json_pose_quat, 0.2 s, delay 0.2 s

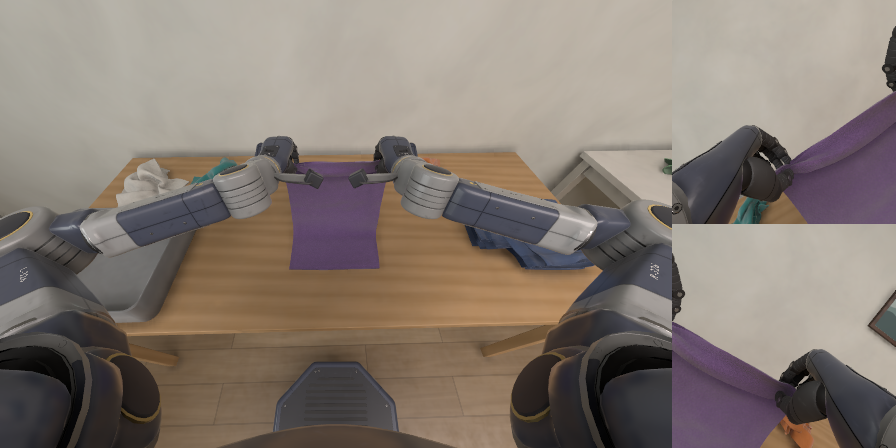R 565 -107 1077, 53 9 -84, 85 -1 53, 2, tips 17 45 121, 21 61 125, 4 62 125, -12 57 122, -27 59 109. L 566 105 1076, 53 -10 -84, -85 0 -53, 6, tips 16 -42 122, 20 -63 126, 3 -62 125, -13 -57 122, -27 -59 109. Base. Head 0 52. Camera 109 0 1427, 62 0 -79, 0 -100 0
{"right": {"position": [0.565, -0.107, 1.077], "rotation": [0.163, 0.672, 0.685, 0.229], "gripper": 0.002, "thumb": [0.017, 0.045, 0.121], "index": [0.021, 0.061, 0.125], "middle": [0.004, 0.062, 0.125], "ring": [-0.012, 0.057, 0.122], "little": [-0.027, 0.059, 0.109]}, "left": {"position": [0.566, 0.105, 1.076], "rotation": [0.163, -0.668, 0.689, -0.229], "gripper": 0.006, "thumb": [0.016, -0.042, 0.122], "index": [0.020, -0.063, 0.126], "middle": [0.003, -0.062, 0.125], "ring": [-0.013, -0.057, 0.122], "little": [-0.027, -0.059, 0.109]}, "base": [0.000, 0.000, 0.000], "head": [-0.002, 0.902]}

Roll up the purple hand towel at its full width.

{"right": {"position": [0.617, -0.108, 1.027], "rotation": [0.154, 0.675, 0.686, 0.225], "gripper": 0.000, "thumb": [0.017, 0.052, 0.119], "index": [0.021, 0.053, 0.123], "middle": [0.005, 0.059, 0.123]}, "left": {"position": [0.617, 0.105, 1.026], "rotation": [0.154, -0.669, 0.692, -0.224], "gripper": 0.000, "thumb": [0.017, -0.052, 0.118], "index": [0.020, -0.052, 0.123], "middle": [0.004, -0.059, 0.124]}, "head": [0.000, 0.902]}
